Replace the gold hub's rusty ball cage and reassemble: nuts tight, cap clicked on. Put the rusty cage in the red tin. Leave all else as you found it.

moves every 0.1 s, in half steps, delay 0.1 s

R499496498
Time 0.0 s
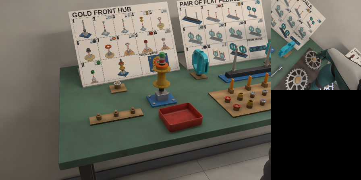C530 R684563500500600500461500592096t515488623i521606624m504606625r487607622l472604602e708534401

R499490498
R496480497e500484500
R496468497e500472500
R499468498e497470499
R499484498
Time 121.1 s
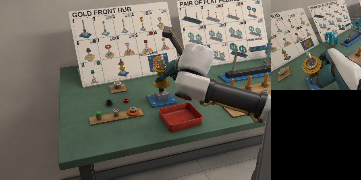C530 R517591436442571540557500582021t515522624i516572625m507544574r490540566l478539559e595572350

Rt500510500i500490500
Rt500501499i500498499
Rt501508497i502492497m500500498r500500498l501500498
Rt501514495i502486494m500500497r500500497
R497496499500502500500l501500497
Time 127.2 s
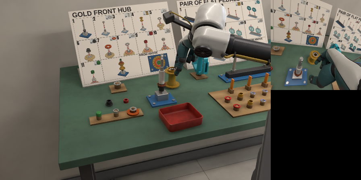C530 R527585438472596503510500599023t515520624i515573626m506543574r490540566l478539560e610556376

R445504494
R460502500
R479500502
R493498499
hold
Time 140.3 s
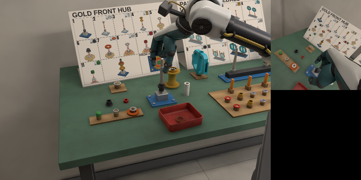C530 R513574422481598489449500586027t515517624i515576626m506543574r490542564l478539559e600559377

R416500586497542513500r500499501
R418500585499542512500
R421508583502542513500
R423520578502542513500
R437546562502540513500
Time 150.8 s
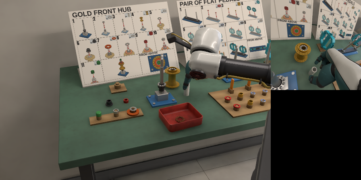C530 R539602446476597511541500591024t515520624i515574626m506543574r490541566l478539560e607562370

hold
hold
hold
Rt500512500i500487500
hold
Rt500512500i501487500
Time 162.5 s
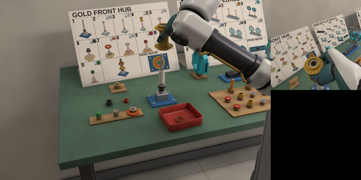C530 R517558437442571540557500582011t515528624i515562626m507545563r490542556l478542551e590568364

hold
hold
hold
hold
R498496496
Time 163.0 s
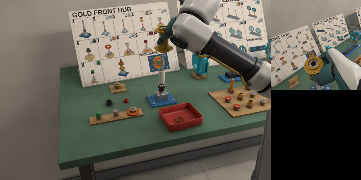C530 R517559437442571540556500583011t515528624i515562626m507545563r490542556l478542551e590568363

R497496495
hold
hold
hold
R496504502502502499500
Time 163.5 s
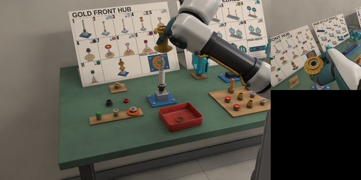C530 R517559436442571540556500583011t515528624i515562626m507545563r490542556l478542551e589569363

R494516505
R493530504
R497540499
R501546497
R501550497
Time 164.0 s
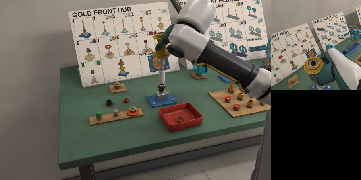C530 R516566438442571541557499582011t515528624i515562626m507545563r490542556l478542551e589570360

R500552496
R500552496
R499550498
R499550498
R499542498
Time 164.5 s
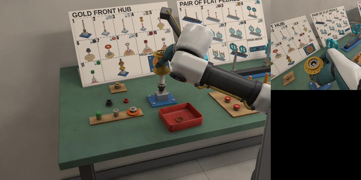C530 R516580438442571541557499582011t515528624i515562626m507545563r490542556l478542551e592572354

R499530498
R499514498
R501504497
hold
hold
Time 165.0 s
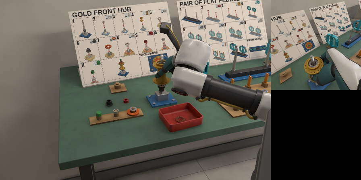C530 R516588438442571541557499582011t515528624i515562626m507545563r490542556l478542551e593572352

hold
hold
hold
R500496500
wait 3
R500500496
R500502496
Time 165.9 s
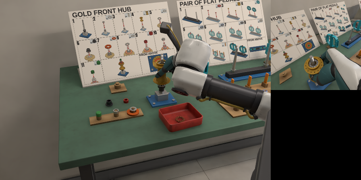C530 R516588438442571541557499582011t515528624i515562626m507545563r490542556l478542551e593572352

R501504497
R499506498
R499510498
R499510498
hold
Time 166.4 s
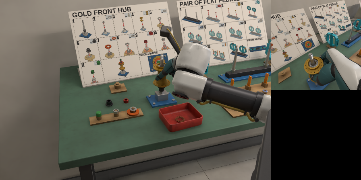C530 R516591438442571541557499582011t515528624i515562626m507545563r490542556l478542551e593572351

hold
R499498498
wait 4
R499500498
hold
hold
Rt501513496i502487496r500501500
R499500498499498498500t500505499i500496499
Rt500499500i500501500r500499500
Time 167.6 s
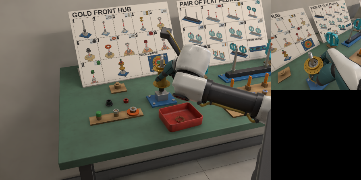C530 R516591438442571541557499582011t515528624i515562626m507545563r490542556l478542551e593572351

R501498497500500500500t500497500i500503500r500499500
R514496488t500495500i500505500
R528494476t499493500i500508500m500500502r500499504l500499504
R545488465t499494500i500508499m500499507l500499503
R553478464t500499500i500504500m499499509r500499507l501498506
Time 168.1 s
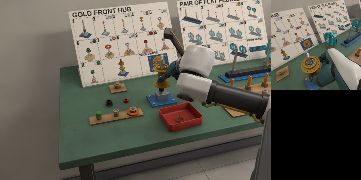C530 R519592435442571540557499582019t516522624i515569626m507545564r491541557l478541552e597572350

R539452475498492496500t500502500i499500500l500499503
R512424489495484491500i500498500m500500504r500500504l500500503
R480404501492470484500m500500502l500500502
R452398507489458479500m500500502r500500502
R419420508491450473500l501499502
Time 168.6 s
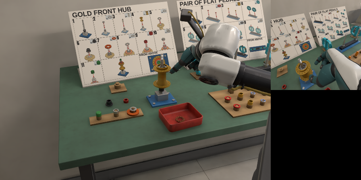C530 R526577430442576531546499589021t515522624i515572625m506543573r491541565l478540558e610566358

R391450507492446471500
R371474508495444469500
R361486506500444469500
R361498504502442470500
R365508504506440468500
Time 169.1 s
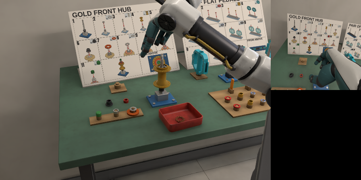C530 R498565432458591500498499600020t515522624i515571625m506543574r491540566l479539559e576566368

R386532502510440468500
R411560501514440470500
R445594499516444474500
R476616497516452478500
R494626496514460484500
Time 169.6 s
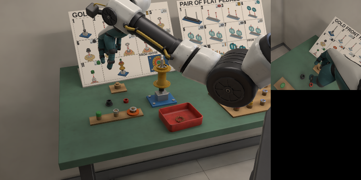C530 R471578432488599492445500584020t515522624i515571625m506543574r491540566l479539559e547557366

R501620497514468488500
R503590496510480493500
R504558495507490496500
R505528497
R505508497502498499500
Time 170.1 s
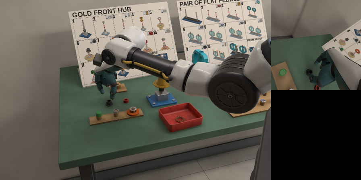C530 R470604432500600500426500567020t515522624i515571625m506543574r491540566l479539559e548559363

hold
hold
hold
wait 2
R503496496
hold
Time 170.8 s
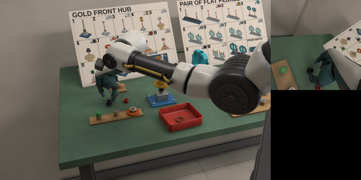C530 R470606432500600500425500566020t515522624i515571625m506543574r491540566l479539559e548559363

hold
hold
R502506499500502500500
R502514499500506500500
R501518497501506502500
R500516496501504502500
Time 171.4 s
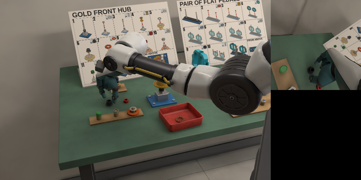C530 R471608432500600500426500568020t515522624i515571625m506543574r491540566l479539559e548560363

R503512496
R501500497500502500500
R501496497
hold
Rt500506500i500495500
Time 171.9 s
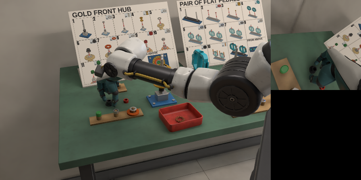C530 R471610432500600500428500569020t515522624i515571625m506543574r491540566l479539559e548560362

Rt500512500i501489500
Ri501489500
Rt500502499i500497499
Rt500507498i500492498m500500498r499500498l500501499
Rt501514496i501487496m500500497r499500497l500500497
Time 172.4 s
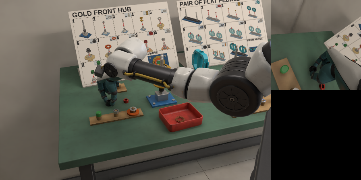C530 R471610432500600500428500569007t515531624i516562625m506543574r491540566l479539559e548560362

Rt501517495i502485495m500500497l501500497
Rm500500497r500500497l501500497
Ri503484494m500500497r500500497
R501490497m500500497l500500498
R501480497500498500500m500500497r500500497l500500498
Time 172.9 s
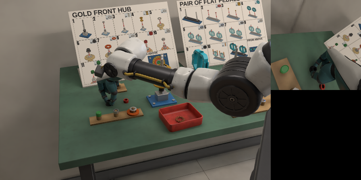C530 R471610432500600500428500569003t515534624i516560625m506544570r490540562l479539556e548560362

R502456499500490500500
R500428500500480500500t502516495i502485495m500500497r500501497l500501498
R500396500500464500500
R501374497500450500500m500500497r500501498l500501498
R505366497500438500500
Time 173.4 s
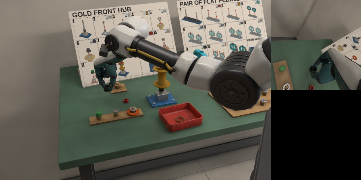C530 R471593432500600500416500553003t515534624i516560625m506544565r490541558l478540553e550559366

R510372497500430500500
R524388499500424500500t502515495m500501499r500501499l500501499
R542410503499424498500
R566432506497422499500
R588454509497424499500r500501499
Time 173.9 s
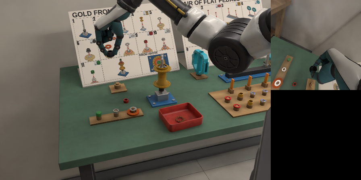C530 R477564433500600501401500490004t515534624i516560625m507545563r490542556l478542551e552547384

R611476510498426501500
R625490512498430501500
R627498511497440499500
R616502510497450499500
R580510506497466499500
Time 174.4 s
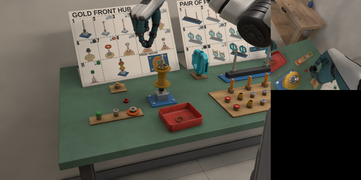C530 R508560436499600501425500433004t515534624i516560625m507545563r490543556l478542551e572537398

R544518502497480499500
R518514500
R506504499499498498500
hold
hold
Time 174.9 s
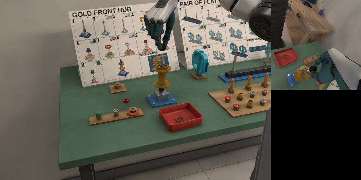C530 R516564437499600499435499424004t515534624i516560625m507545563r490543556l478542551e580535401

R500504496
R500512496
R500520496502500499500
R500524496502498499500
R500530496500492500500
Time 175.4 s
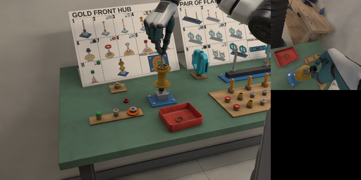C530 R516568437500600500435500424004t515534624i516560625m507545563r490543556l478542551e579536400

R501534497500486500500
R501530497500486500500
R501524497500488500500
R501518497502492499500
R501514497502502499500
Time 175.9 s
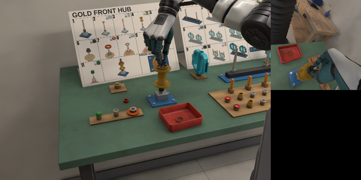C530 R516576437500600499444499417004t515534624i516560625m507545563r490543556l478542551e574539398

R501506497503542501500
R504500498503582501500
R504498498500596500500
R502498499498594501500
R502498499501590502500t504515495
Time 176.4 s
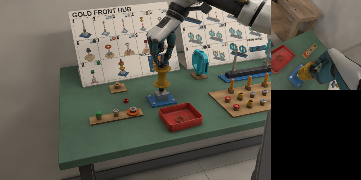C530 R516578437501600500408501460004t514534624i516560625m507545563r490543556l478542551e592540397

R501498497501584502500
R499498498500582500500
R499498498500584500500
R499498498501586502500
R499498498501590502500
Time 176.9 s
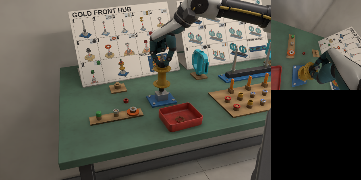C530 R516578437500600500407500537004t516534624i516560625m507545563r490543556l478542551e609540393

R499498498502598499500
R499498498501602497500
R499498498499606498500
R499498498501608497500
R499498498501608497500t500516494
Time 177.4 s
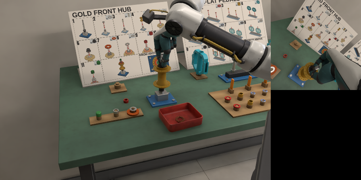C530 R516578437499600500474500596004t517533624i516559625m507545563r490543556l478542551e589561376

R499498498501606497500
R500498500499604498500
R499496498499578498500
R499496498501536497500
hold
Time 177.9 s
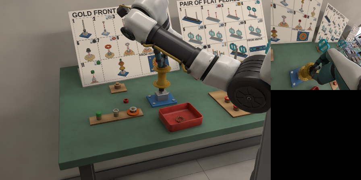C530 R516578437499600500552500586004t514532624i516559625m507545563r490543556l478542551e559562368

Rt505517495i502487495
hold
Rt502508498i501494498
R501496497t499500500i500501500
R501496497500470500500t499498500i500502500
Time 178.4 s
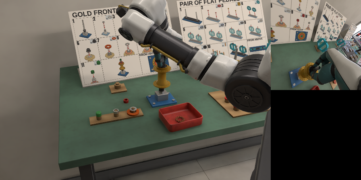C530 R516578437500600500555500583005t514532624i516559625m507545563r490543556l478542551e558562367

R501498497500426500500t500496500i500504500
R504498498500396500500t500495500i499506500m500500502r500499502l500499502
R504496498500388500500t501495500i499507500m500497504r500499503l500499503
R501494497500388500500i499504500m500499507r500498507l501497504
R498494496499388503500t501499500m500500504r500499506l501499505
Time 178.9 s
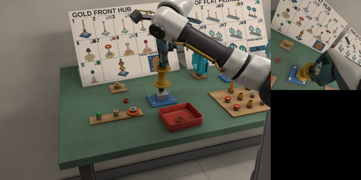C530 R517578438501600500482500598014t514525624i515567625m507543566r490542558l478541553e578564371

R497496495499388503500m500500503
R497496495498392501500t500501500m500500502r500500502l500500503
R497496495498398501500r500500502
R496494497499410503500m500500502l500500502
R497494499499416503500m500500502r500500502
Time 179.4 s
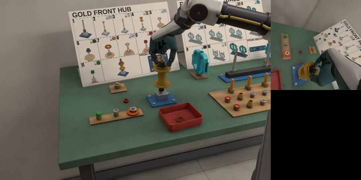C530 R517578437501600501408501539015t515526624i515568625m507543571r490540564l478539558e608544390

R497496499498416501500m500500502
R497496499498418501500m500500502
R497496499498414501500m499501502
R499496498498408501500
R498496496500404500500
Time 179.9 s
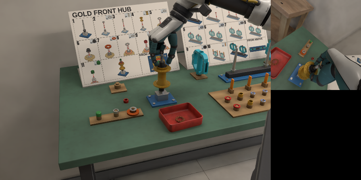C530 R516578438500600500407500463015t515526624i515568625m506543573r490540566l478539559e599539397

R497494495500414500500m500501501
R497494495500430500500
R500496496499458498500
hold
hold
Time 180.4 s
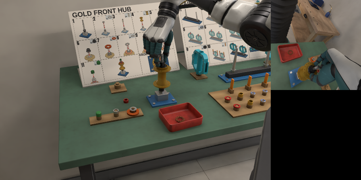C530 R515578437499600499445499416015t515526624i515568625m506544574r490540566l478539559e574539397

hold
Rt500503500i500498500
Rt500505500i500491500
hold
R501496497503502501500t500504500i500496500
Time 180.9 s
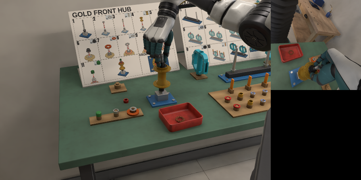C530 R516578437500600499445499417012t515528624i515565625m506544574r490540566l478539559e573539397

R503496496503510501500t500504500i500501500
R504496498500524500500t500504500i500502500
R504498498500548500500t500502499i500496499
R502498499500572500500t501507498i501489497m500499498r500500498l501500499
R504496498500584500500t502512496i503483495m500500497r500500497l501500497
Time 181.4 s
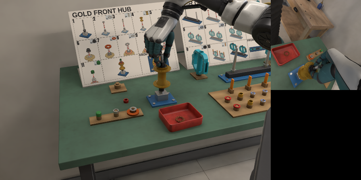C530 R516578438500600500425501434006t514533624i515563626m506544574r490540566l478539559e581540397

R504496498500588500500t502514495i503481493m500500497
R504496498501588502500i503482494m500500497r500500497
R501496497501586502500m500500497r500500497l500500498
R500496496501586502500m500500497l500500498
R500496496501584502500m500500497r500500497l501501498
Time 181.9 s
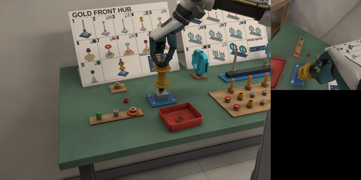C530 R516578438501600500400501509004t515534623i516561625m506544570r491540561l479540555e606538396

R500496496500584500500m500500497l501501498
R501496497502590499500m500500497r499500497l500501498
R501496497502598499500
R499496498502604499500m500500497r500501498l500500498
R499496498502612499500
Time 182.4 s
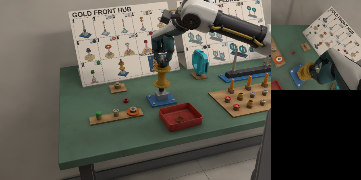C530 R516578437499600499440500580004t515533624i516560625m506544566r490540558l479541553e602553384

R501496497501612497500t501515495i502485494m500501497l500501499
R498496496501612497500t501516495r499501499
R498496496501608497500
R498496496501590497500
R498496496499566498500t503516495r500501499
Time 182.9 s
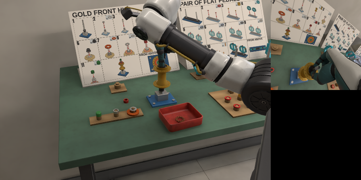C530 R516578437499600500535500594005t514533624i516559625m506545562r490542556l478542551e567564368

R501494497499536498500
R501494497
hold
hold
R499496498502498499500t503512497i502490497
R499496498500488500500t501503499i501497499
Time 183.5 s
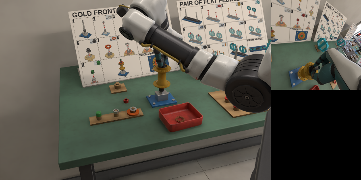C530 R516578437500600500555500583005t514532624i516559625m506545562r490543556l478542551e558562368

R499496498500450500500t500499500i500501500
R500496500500412500500t500496500i500503500
R502496499500392500500t500495500i499505500
R504496498501388502500
R503496496501390502500
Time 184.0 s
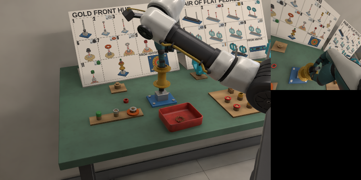C530 R516578438501600500503500600011t514528624i516563625m506545562r490543556l478542551e574565370

R500496496500392500500m500500502r500499501l500499501
R497496495498394501500i500502500m500497504r500497503l500500503
R497496495498396501500t501499500m500499505r500498506l500499504
R498496496499406503500m500499508
R497496499499410503500i500501500r500500503l501498504
